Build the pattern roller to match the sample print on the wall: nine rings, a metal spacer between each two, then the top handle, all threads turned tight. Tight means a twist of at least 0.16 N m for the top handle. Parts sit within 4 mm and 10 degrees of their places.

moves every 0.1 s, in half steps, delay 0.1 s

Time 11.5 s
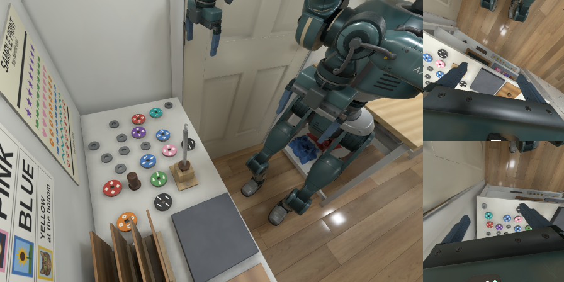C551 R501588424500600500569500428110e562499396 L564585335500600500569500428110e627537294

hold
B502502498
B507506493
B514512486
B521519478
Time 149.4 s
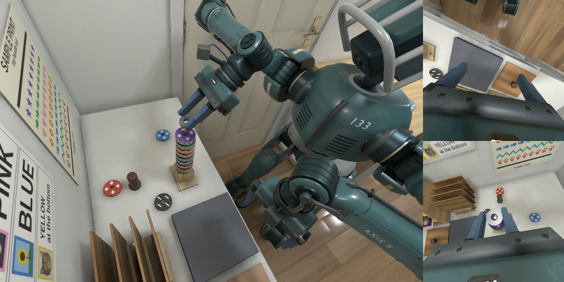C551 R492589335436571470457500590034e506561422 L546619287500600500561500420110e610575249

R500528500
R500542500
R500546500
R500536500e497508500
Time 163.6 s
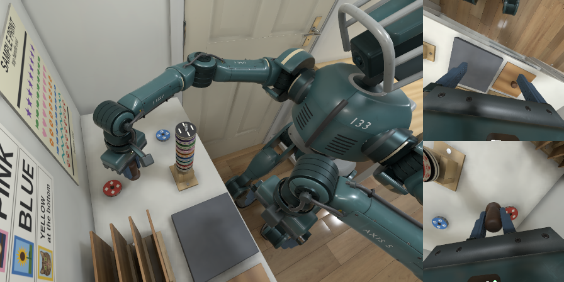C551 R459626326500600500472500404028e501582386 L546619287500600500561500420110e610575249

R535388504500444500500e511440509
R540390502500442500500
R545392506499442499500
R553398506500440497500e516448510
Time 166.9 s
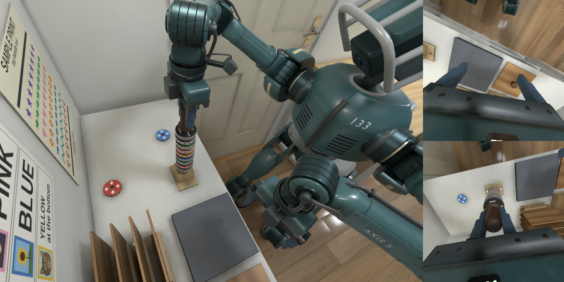C551 R494590336500600501516501401028e509553407 L546619287500600500561500420110e610575249

R500504500499614501500
R500502500499616501500e511482504
R500500500501616501500
R499500499501616501500
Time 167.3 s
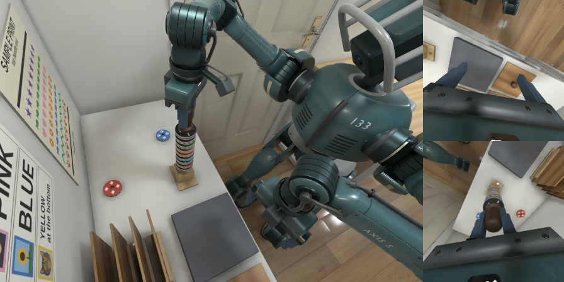C551 R494591336500600499445499416028e511550408 L546619287500600500561500420110e610575249

R500500500503614500500e516478497
R499500501504616502500
R500500500504618502500
R501500501504614502500e517476495
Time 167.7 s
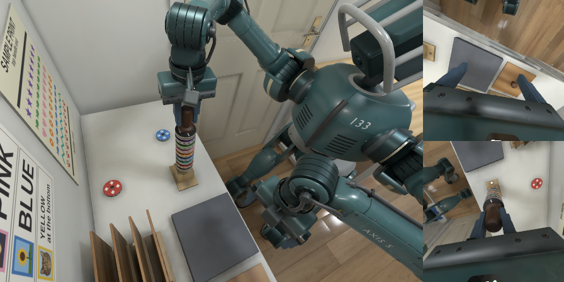C551 R494591336500600499401500486028e514546407 L546619287500600500561500420110e610575249

R501500501503616500500
R500500503503616500500
R500500500503614500500e510490494
R500500500503614500500e503500497
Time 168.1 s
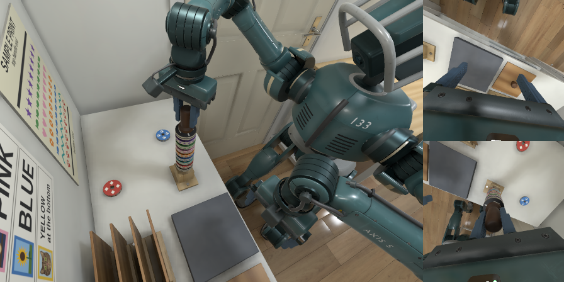C551 R494591336500600499431500572028e517542407 L546619287500600500561500420110e610575249

R501500501503616500500
R501500501503616500500e497502500
R501500501503616500500
R500500500503614500500e499504499
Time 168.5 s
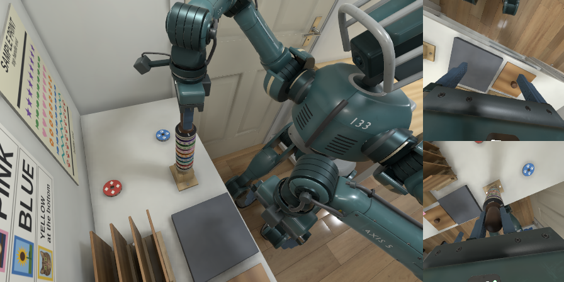C551 R494591336499600500498500600028e517541407 L546619287500600500561500420110e610575249

R501500501503616500500e499504499
R501500501504614499500e499502499
R500500503504616499500e499502499
R500500500503616500500
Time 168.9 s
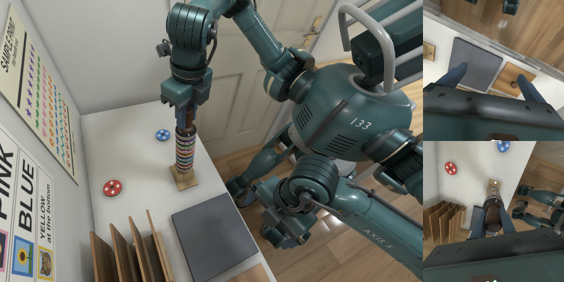C551 R494591336500600500573501568028e517542407 L546619287500600500561500420110e610575249

R500500500503616500500
R501500501501608501510
R501500501500568500500
R500500500501526499500
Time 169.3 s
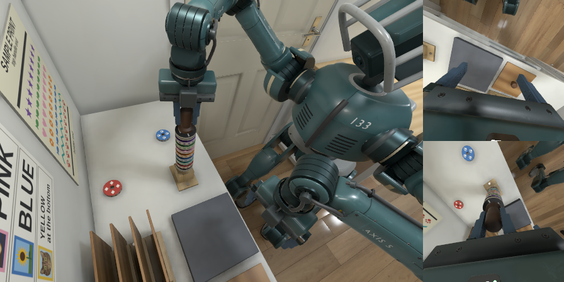C551 R494591336499600500600501495037e520539406 L546619287500600500561500420110e610575249

hold
R500500500500492500500
R500500500500450500500
R500500500499406499500
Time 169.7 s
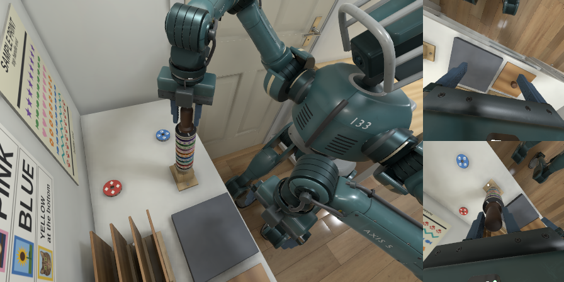C551 R494591336500600500600500505038e519540406 L546619287500600500561500420110e610575249

R500502500499384499500
R500500500499378499500
R500500500500378500500
R500500500500378500500
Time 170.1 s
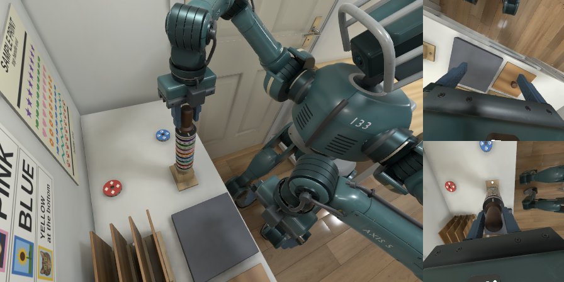C551 R494591336500600500561500579038e514545407 L546619287500600500561500420110e610575249

R500500500499378499500e486520502
R500500500499380499500
R500500500499378499500
R500502500500378500500
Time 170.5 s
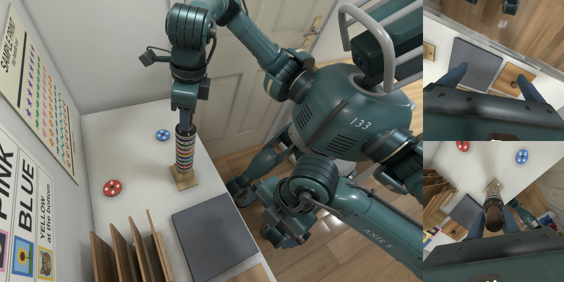C551 R494591336500600500488500599038e511550407 L546619287500600500561500420110e610575249

R500500500500378500500e490516498
R500500500499380499500
R500500500500380497500
R500500500499378499500
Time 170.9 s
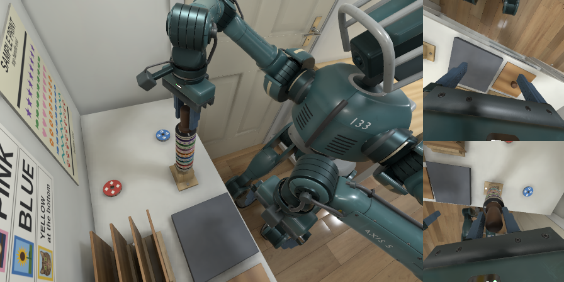C551 R494591336500600500415500553038e508554407 L546619287500600500561500420110e610575249

R500500500499380499500e492514499
R500500500499380499500
R500500500500378500500
R500502500500378500500e496510498
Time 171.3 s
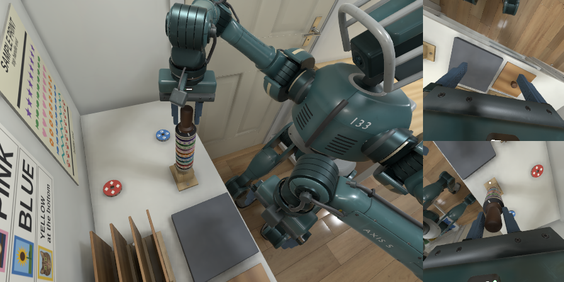C551 R494591336500600500406500467038e506558406 L546619287500600500561500420110e610575249

R500500500499380499500e503496500
R500500500499380499500
R500498500499380499500e500496500
R500500500501378499500e501494499
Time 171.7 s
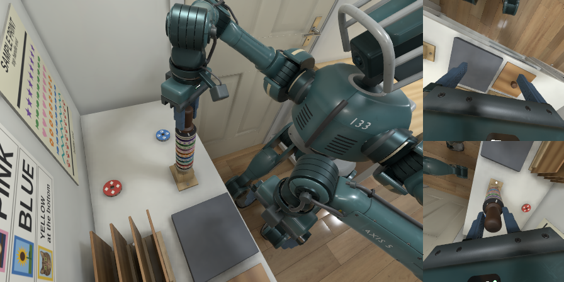C551 R494591336500600500466500406038e506558406 L546619287500600500561500420110e610575249

R501500499500378500500
R500502500499380499500e500500500
R499500501499380499500
R500498500499386499484e499504499
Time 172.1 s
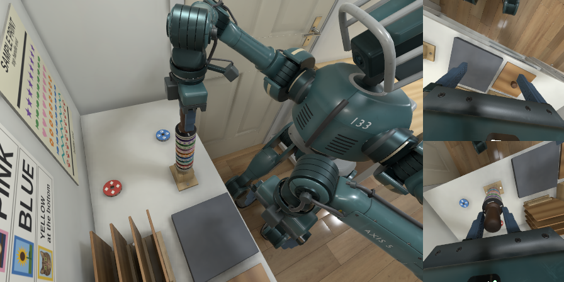C551 R493591336500600500551500414038e506558406 L546619287500600500561500420110e610575249

R500500500500426500500
hold
R500500500500496500500
R500500500
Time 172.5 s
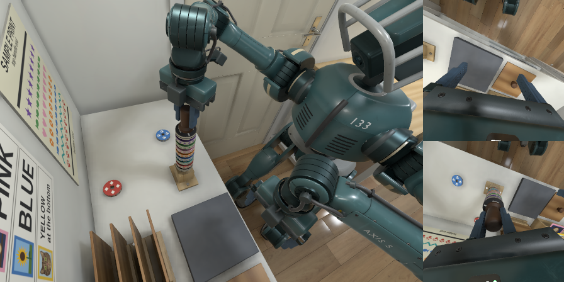C551 R493591336500600500583500444029e506559406 L546619287500600500561500420110e610575249

R500500500500500500493
R501500499500500500504
hold
R500500500
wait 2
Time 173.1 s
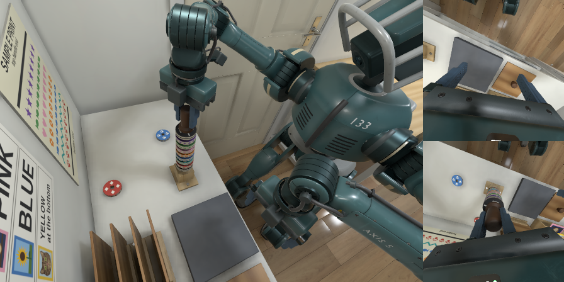C551 R494591336500600500583500444029e506559406 L546619287500600500561500420110e610575249

R500500500500550500500
R500500500501600501500
R500500500501618501500e510482502
R500500500501620501500
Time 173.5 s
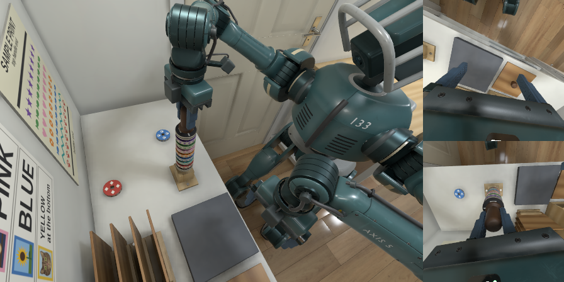C551 R494591336500600500530500405029e507557406 L546619287500600500561500420110e610575249

R500500500501620501500
R500500500501622501500e511480504
R501500501501620501500
R501500501501622501500
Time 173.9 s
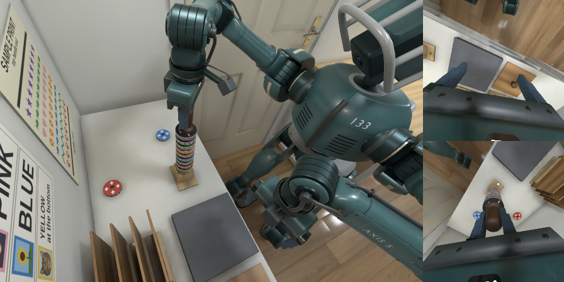C551 R494591336500600499445499417029e509553407 L546619287500600500561500420110e610575249

R499500501503620500500e514478498
R500500500503622500500
R501500501503622500500
R501500501503620500500e516478497
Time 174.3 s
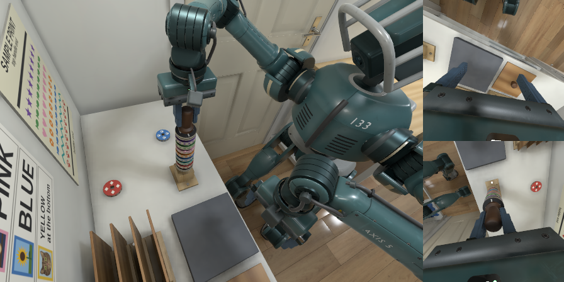C551 R494591336500600499402499480029e511549408 L546619287500600500561500420110e610575249

R500500500503620500500
R500500500503622500500
R500500500501622501500e519476497
R501500501501622501500
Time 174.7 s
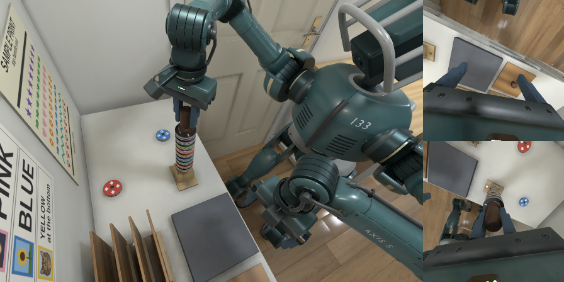C551 R494591336500600500422500562029e515544407 L546619287500600500561500420110e610575249

R501500501501622501500e513486497
R500500500503620500500
R499500501501622499500e500498497
R500500500503622500500e499500499
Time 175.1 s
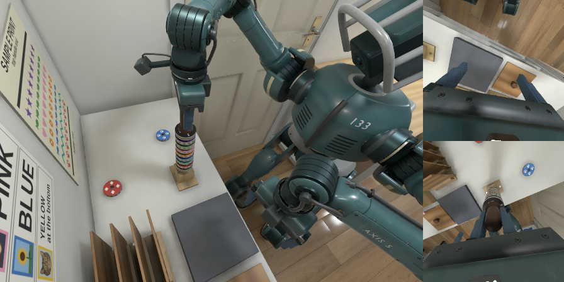C551 R494591336500600500500500600029e517542407 L546619287500600500561500420110e610575249

R501500501503620500500e499502499
R500500500503622500500e499502499
R500500500501622501500
R500500500500622500500
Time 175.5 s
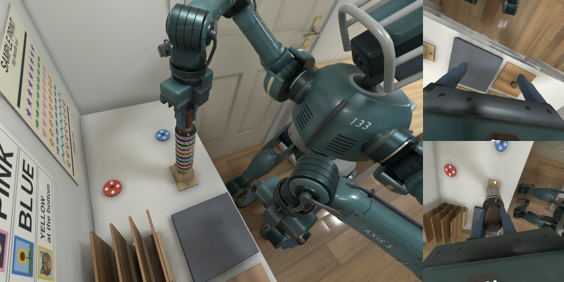C551 R493591336500600500577501563029e517541407 L546619287500600500561500420110e610575249

R501500501501622501500
R500500500503612500510
R500500500501572499500
R500500500500528500500
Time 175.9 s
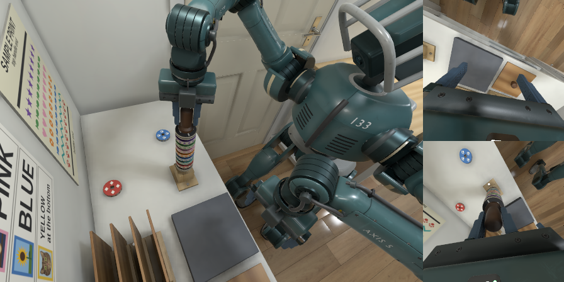C551 R494591336500600500600500494039e521537405 L546619287500600500561500420110e610575249

hold
R500500500500490500500
R500500500500450500500
R500500500500406500500
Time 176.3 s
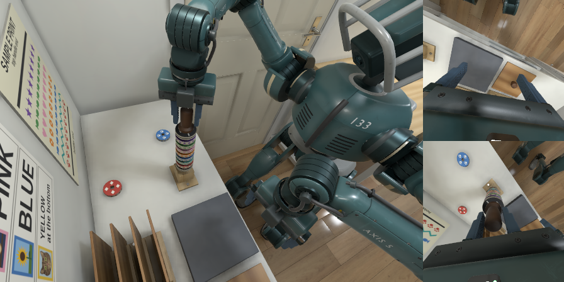C551 R494591336500600500600500506039e520538406 L546619287500600500561500420110e610575249

R500500500500382497500
R500500500500380497500
R500500500499378499500
R500500500499378499500
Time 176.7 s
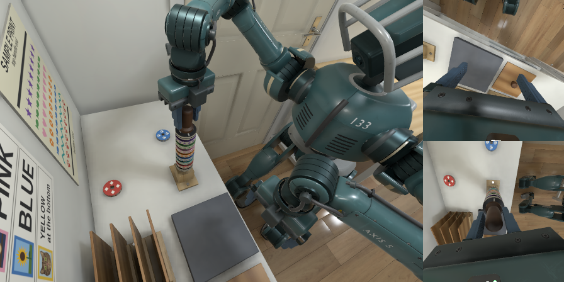C551 R494591336500600500550500587039e515544407 L546619287500600500561500420110e610575249

R500500500499380499500e486520502
R499500501500378500500
R500500500500378500500
R500500500499378499500
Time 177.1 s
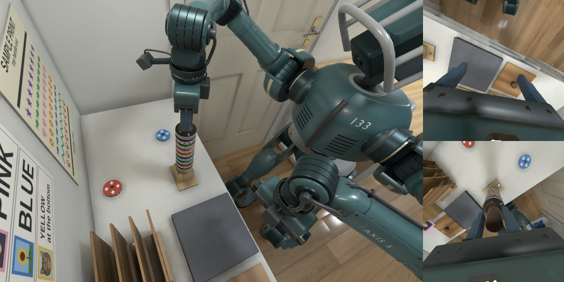C551 R494591336500600500474499597039e512549407 L546619287500600500561500420110e610575249

R500500500499380499500e489518502
R500500500499378499500
R501500499499378499500
R500502500499380499500e490516498
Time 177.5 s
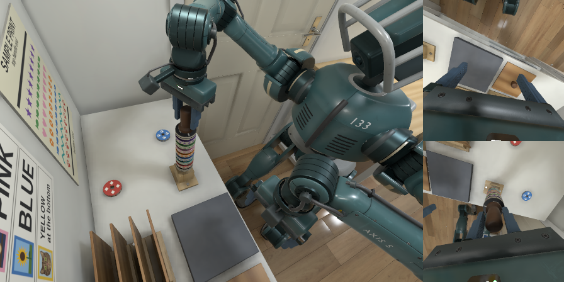C551 R494591336500600500409500541039e509553407 L546619287500600500561500420110e610575249

R500500500499380499500
R500500500500378500500
R500500500500380500500
R500502500499380499500e492514499
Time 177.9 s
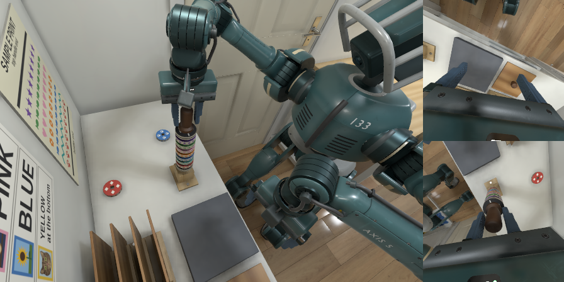C551 R494591336500600500416500446039e507557406 L546619287500600500561500420110e610575249

R500500500499380499500
R500500500499378499500e500498500
R500500500501376499500
R500500500500378500500e500500497
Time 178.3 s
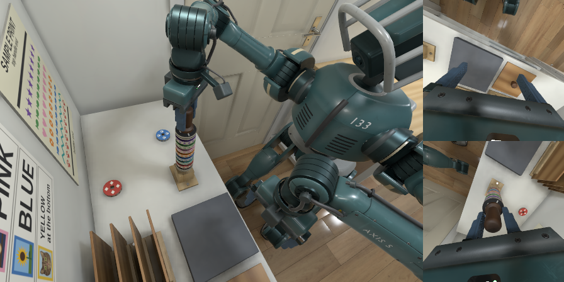C551 R494591336500600500478500402039e506558406 L546619287500600500561500420110e610575249

R500500500499380499500e503496500
R500500500499380499500
R500500500499378499500e495510497
R500500500500386500484
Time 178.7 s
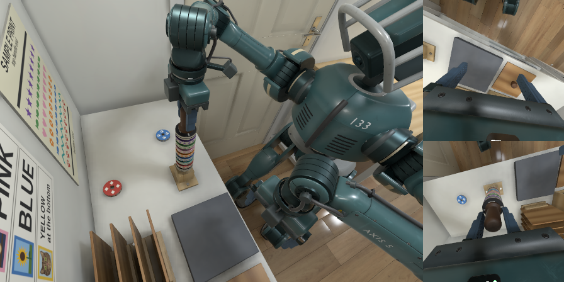C551 R493591336500600500570500429039e506559406 L546619287500600500561500420110e610575249

R500500500500428500500
hold
R500500500500496500500
hold
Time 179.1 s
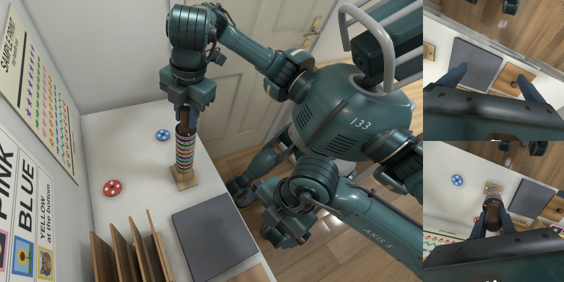C551 R494591336500600500584500445029e505560406 L546619287500600500561500420110e610575249

hold
R500500500500550500493
R500500500500598500504e507484502
R500500500501618501500
R500500500501620501500
